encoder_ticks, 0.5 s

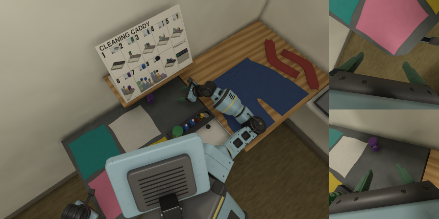R joints -32 60 74 115 96 -58 -20, 399 -574 137, 69 16 -70, 22 -97 0, 67. L joints 124 48 -73 120 99 -104 -16, 435 201 184, 0 0 -100, -100 0 0, 110. Torso joints 315. Base. Camera 188 -29 1210, 21 -35 -92, -86 -52 0
1687,2732,2890,3353,3137,1392,1820,67,3457,2589,1213,3417,3177,859,1865,110,315,0,0,2048

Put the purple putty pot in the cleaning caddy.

1679,2912,2771,3431,2792,1494,2354,70,3457,2589,1213,3417,3177,859,1865,110,315,0,0,2048
